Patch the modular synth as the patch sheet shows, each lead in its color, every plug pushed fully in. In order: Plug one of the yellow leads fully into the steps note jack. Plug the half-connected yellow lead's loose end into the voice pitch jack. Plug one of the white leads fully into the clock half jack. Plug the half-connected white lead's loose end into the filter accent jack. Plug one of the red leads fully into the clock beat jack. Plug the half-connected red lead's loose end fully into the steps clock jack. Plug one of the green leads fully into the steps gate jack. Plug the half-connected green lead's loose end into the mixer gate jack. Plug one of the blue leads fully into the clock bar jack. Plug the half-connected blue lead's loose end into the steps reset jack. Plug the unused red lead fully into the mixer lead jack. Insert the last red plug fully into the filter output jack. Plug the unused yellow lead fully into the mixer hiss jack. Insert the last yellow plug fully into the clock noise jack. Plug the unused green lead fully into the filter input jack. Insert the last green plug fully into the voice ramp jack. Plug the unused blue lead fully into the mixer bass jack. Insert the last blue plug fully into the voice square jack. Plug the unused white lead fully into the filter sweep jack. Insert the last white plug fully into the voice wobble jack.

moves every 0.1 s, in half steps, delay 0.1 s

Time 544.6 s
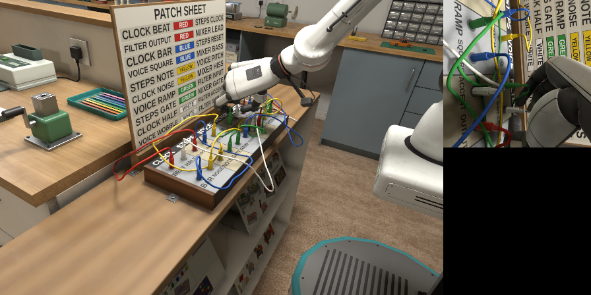C531 R518591456489580559402500482009t524546655i525589657m508562606r486557593l470556584e622458412

R500496500m500501501
R500490500
R500486500
R501490499
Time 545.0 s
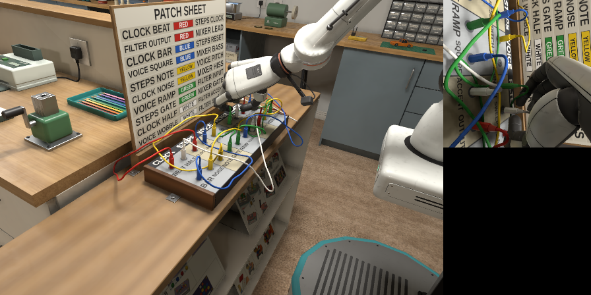C531 R517590456489580559402500482009t524546655i525589657m508563607r486557593l469555584e623458412

Rm500499499
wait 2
Rt500503500i500496500
Rt500505500i500494500
hold
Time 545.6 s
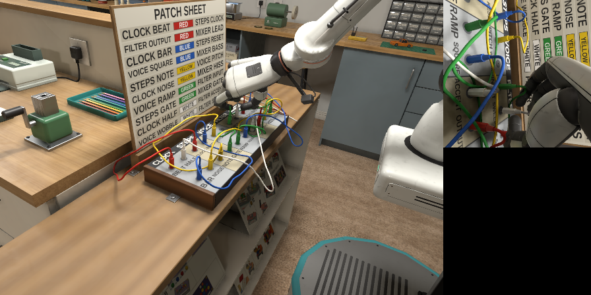C531 R517590456489580559402500482006t524547655i525587657m509562605r486557593l469555584e623458412

Rt500504499i501494499
Ri501494499
Rt500503500i501494500
Rt500503500i500495500
